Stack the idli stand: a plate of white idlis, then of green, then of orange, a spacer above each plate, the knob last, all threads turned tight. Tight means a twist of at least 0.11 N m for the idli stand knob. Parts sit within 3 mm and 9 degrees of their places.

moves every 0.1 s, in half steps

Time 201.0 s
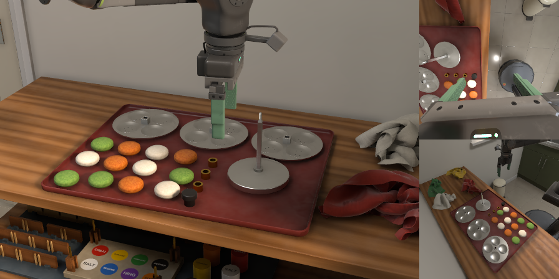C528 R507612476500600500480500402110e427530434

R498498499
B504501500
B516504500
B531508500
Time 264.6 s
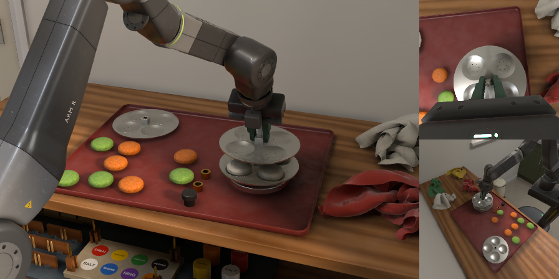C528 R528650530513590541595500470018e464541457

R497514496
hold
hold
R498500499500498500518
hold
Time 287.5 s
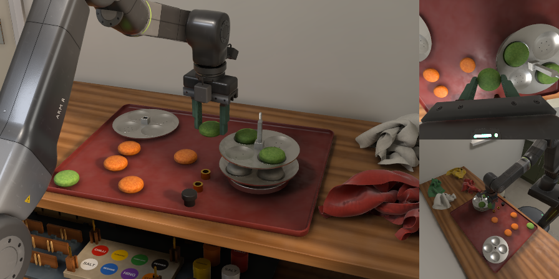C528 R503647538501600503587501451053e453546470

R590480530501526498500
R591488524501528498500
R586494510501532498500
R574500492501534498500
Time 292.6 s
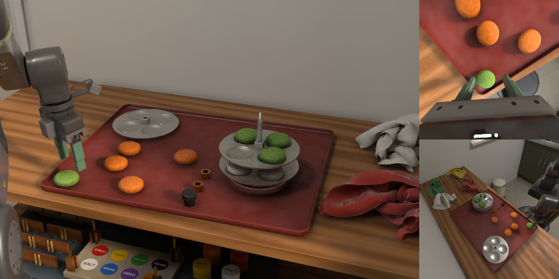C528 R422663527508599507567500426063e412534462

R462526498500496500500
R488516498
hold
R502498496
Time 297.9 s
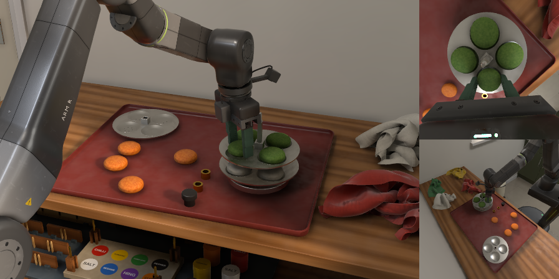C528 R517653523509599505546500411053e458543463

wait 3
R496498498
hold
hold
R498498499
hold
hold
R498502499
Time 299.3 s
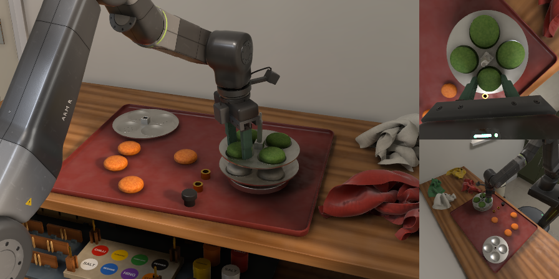C528 R516653523509599505546500411053e458543464

hold
hold
R498496499
R495486497
R488476493500502500497
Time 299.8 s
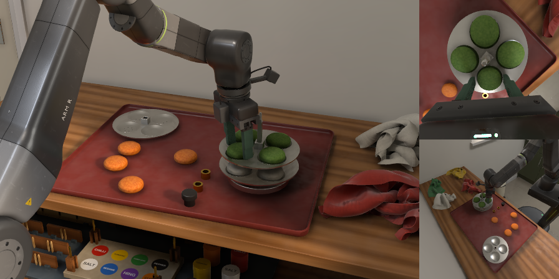C528 R516652523509599505546500411063e458543463

R462478486500512500496
R435488481500518500500
R424514498501514494500
R429540519505504487497
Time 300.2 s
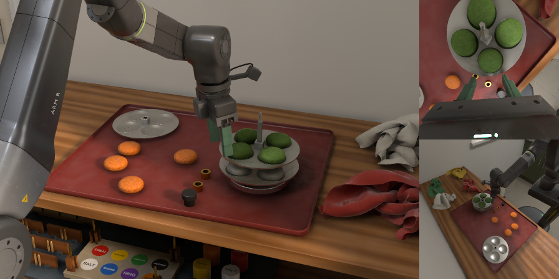C528 R504651521512599504537500407059e451538461

R452560538508492481500
R480564546511486476497
R494554537509486482500
R499536522506490489497
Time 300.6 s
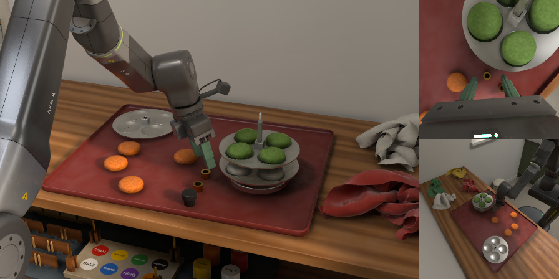C528 R498664530525596512544500410053e446543469

R502516508505494496500
R502504501503498499497
hold
R501498498500500500497
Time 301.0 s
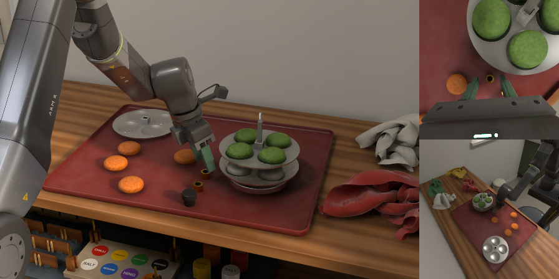C528 R498666531527595514546500411047e446544470

hold
R499500497500500500497
R499506497501500498492
R501518498
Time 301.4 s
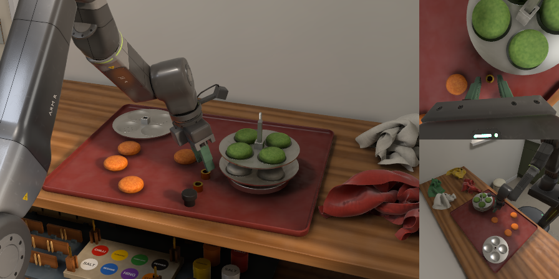C528 R498667531527595514546500411036e446544471

R501526498
R501528498
R499520497
R499508497
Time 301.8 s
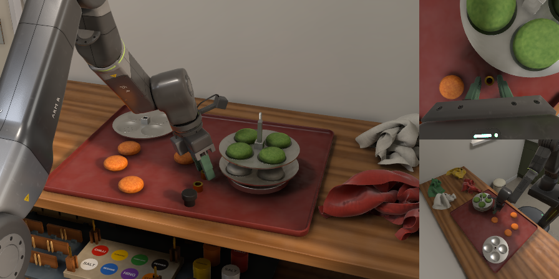C528 R498673531528595514546500411036e448547473

hold
hold
R501498498500500500464
hold
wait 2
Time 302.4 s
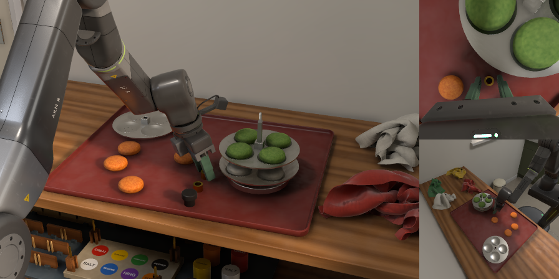C528 R498673531528595514546500411028e448547473

hold
hold
R499490497
R498474499
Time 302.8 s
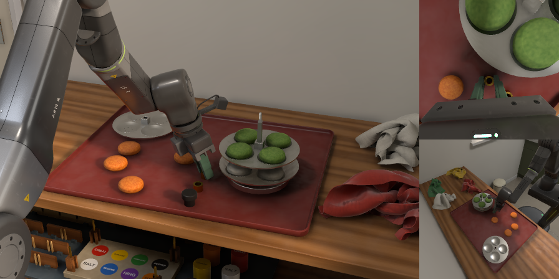C528 R498672531528595514546500411021e447547473

R496448498499496502500
R493420496495488504500
R497408494494480506500
R511410492497472505500
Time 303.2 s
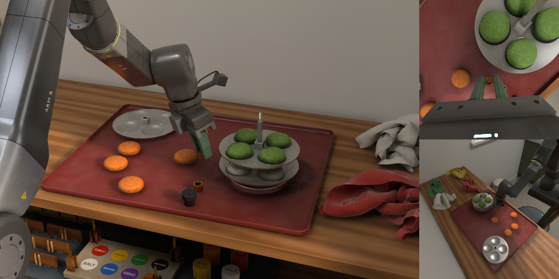C528 R497657531524596514553499415021e445539465

R531420494498466504500
R545430497500464500500
R554436497501464498500
R556440496502464496500
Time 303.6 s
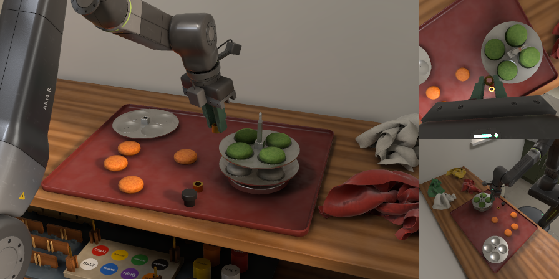C528 R506641530519596520574500433021e448534457

R556442496504464497500
R556444496504464497500
R561452496504464497500
R563464497501464498500
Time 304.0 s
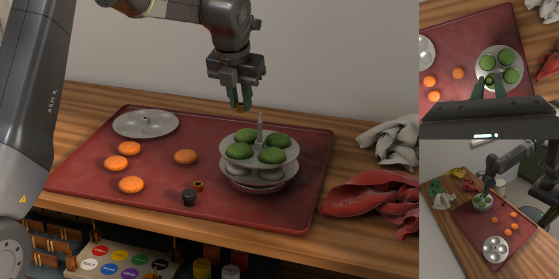C528 R519629530514595527590500455021e453534453

R552482496501472498500
R534504496503482499500
R516512495
R504504497500498500500
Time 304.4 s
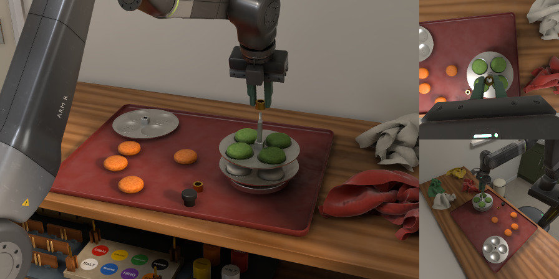C528 R528628529510595530595500469021e459536453

hold
hold
hold
R498510499
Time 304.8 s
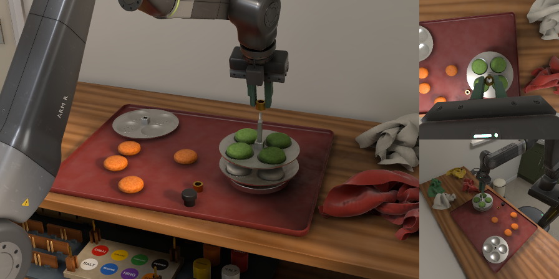C528 R528628529510595529595500470021e459536453

R498520499
R498528499
R499530497
R499534497
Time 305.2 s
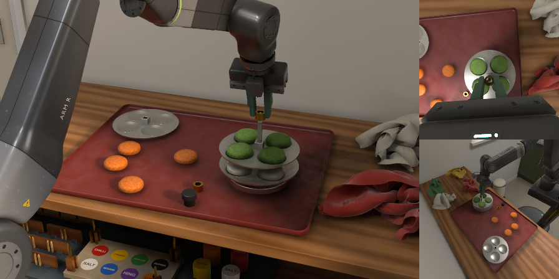C528 R528635529510595529595500470021e460538455

R499538497
R498548499
R498552499
R498540499
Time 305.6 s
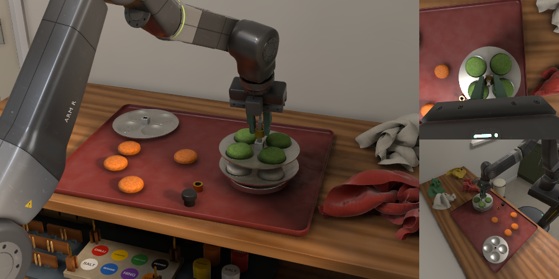C528 R528646529509595529595500470021e463541458

R499524497
R499510497
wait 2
R498500499500500500515
hold
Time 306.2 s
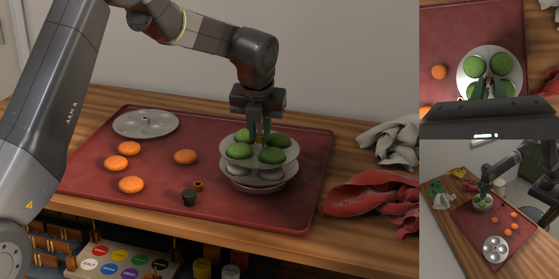C528 R528648529510595529595500470021e464543459

hold
hold
R499498497
hold
R498488495
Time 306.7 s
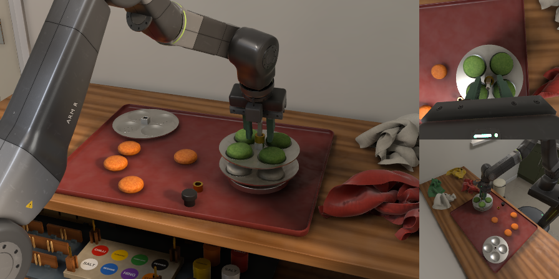C528 R528648529510595529595500470036e464543459

R498470492
R497444494
R497414501
R486408513503502499500
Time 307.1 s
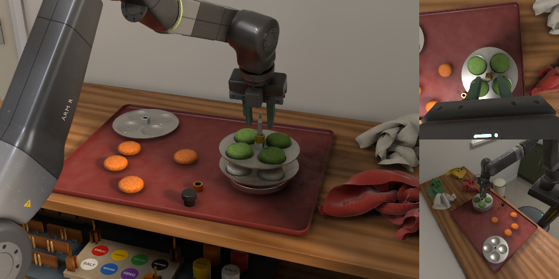C528 R528637529510595529595500470036e461538455

R465422527506504497500
R442448541509502496500
R421476553508500498500
R412496562508500498500
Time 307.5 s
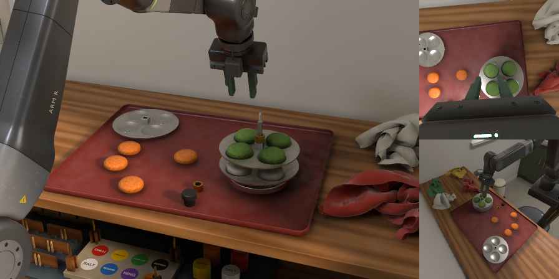C528 R516625538512593534595499468036e452533454

R412506566508498498500
R416510568510498498500
R419516570511498497500
R421520571509498496500
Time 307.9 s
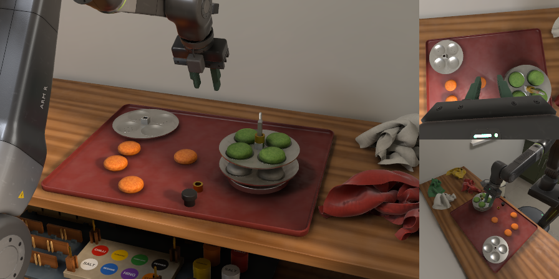C528 R497627553514590541595499469036e443534459

R424524575508498498500
R427528577510500498500
R430532576510500498500
R433536575510498498500
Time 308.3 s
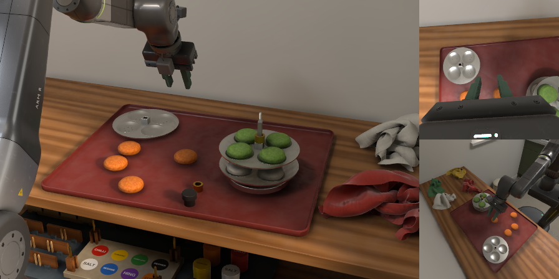C528 R480634570515587546595499469036e437540469

R435540574511498497500
R436546572509500496500
R439552572508500498500
R443560567510500498500
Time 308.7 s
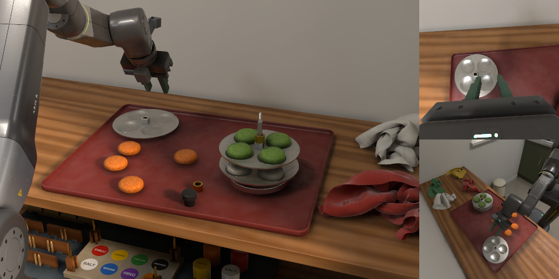C528 R466645587517584552595499470036e430550480

R449564561510500498500
R461558547
R476548528504498500500
R491530509
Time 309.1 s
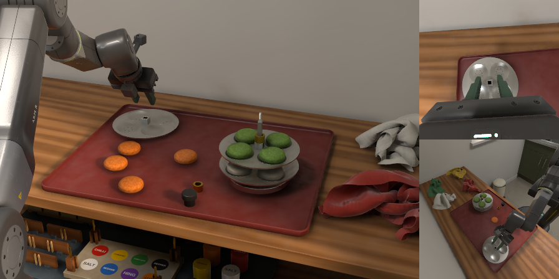C528 R457658598518581555595500470036e426561490

R497510501
R501500498
hold
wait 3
R504496497
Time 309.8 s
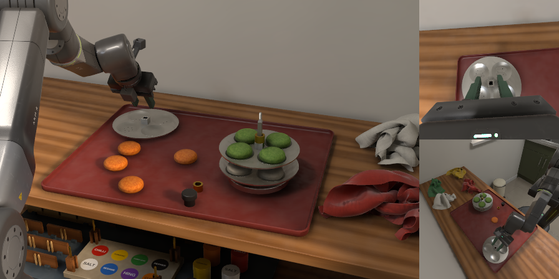C528 R457659599517581556596500470036e426562490

hold
hold
hold
R502510496
R503522495500502500500
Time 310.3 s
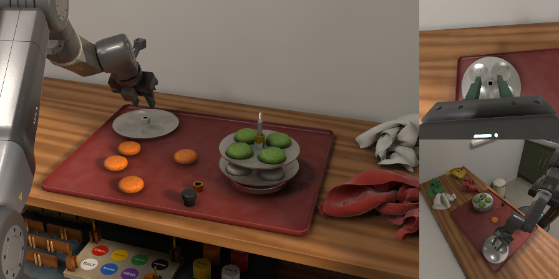C528 R457660599517581556596500470036e426563491

R503534495
R502540496
R502538496
R502526496
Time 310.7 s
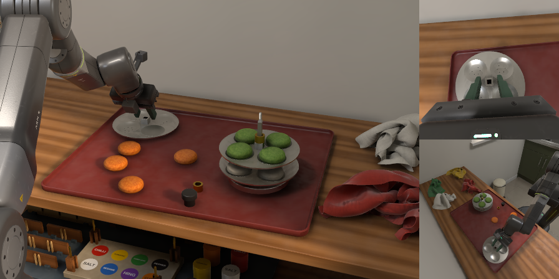C528 R458668598518581556595500469036e427567493

R502512496
R501502498
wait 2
R499498497500500500464
hold
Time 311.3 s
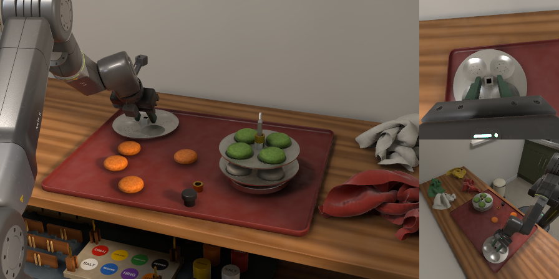C528 R457670598518581556595500469036e427568494

R501498498
hold
hold
hold
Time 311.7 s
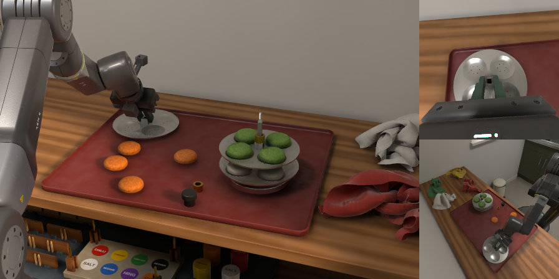C528 R458670598518581556595500469018e427568494

R502490496
R502476496
R506456492
R516440483
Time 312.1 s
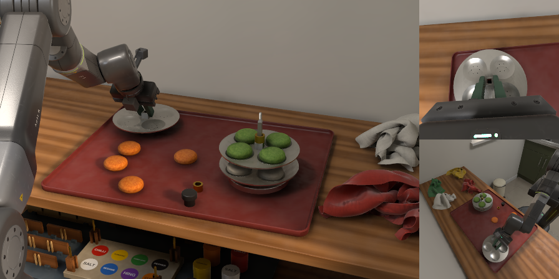C528 R458664597518581556595500470018e427565492

R530436469
R547440450
R560448439
R565450435
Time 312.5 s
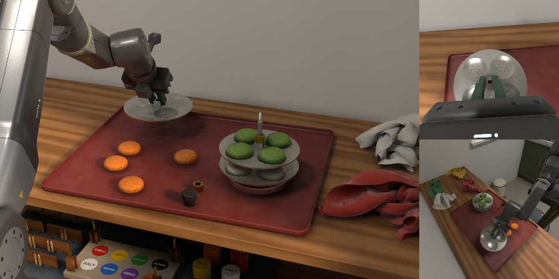C528 R469651586518581556595500470018e431553483

R565454435
R565454433
R565456433
R565456433
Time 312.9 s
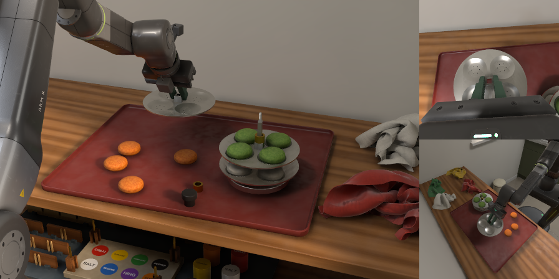C528 R484642572518581556595500470018e438543472

R567456434
R567456434498500499500
R565456435
R565456435
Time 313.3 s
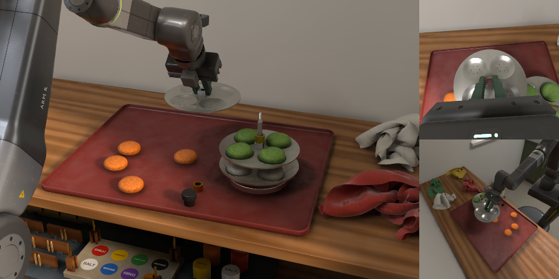C528 R498632558518581555595499470018e443536461

R567458434
R568460432
R568464432
R568468432
